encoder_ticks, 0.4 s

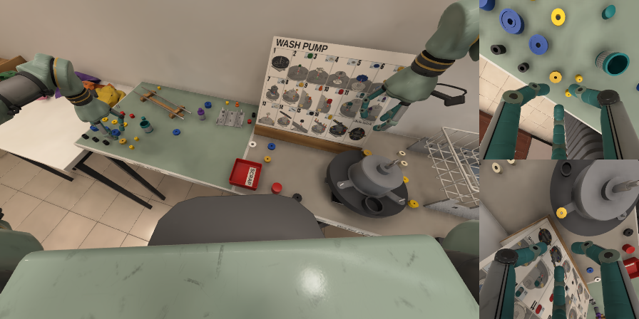R joints 105 70 -93 102 -126 124 66, 440 -430 211, 1 0 -100, -23 97 0, 45, tips 0 -30 147, 26 15 146, -26 15 146. L joints 89 57 -98 69 -117 99 -58, 543 476 77, -1 -1 -100, 77 -64 0, 36, tips 0 26 146, 22 -13 147, -22 -13 146. Torso joints 395. Base. Camera 95 -2 555, 53 -2 -85, -4 -100 0
3243,2849,992,3209,615,3454,2797,45,0,-30,147,26,15,146,-26,15,146,3065,2696,934,2835,719,3169,1391,36,0,26,146,22,-13,147,-22,-13,146,395,0,0,2048

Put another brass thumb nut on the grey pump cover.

3243,2849,992,3210,615,3454,2797,45,0,-30,147,26,15,146,-26,15,146,3062,2698,935,2814,717,3162,1391,36,0,26,146,22,-13,147,-22,-13,147,395,0,0,2048
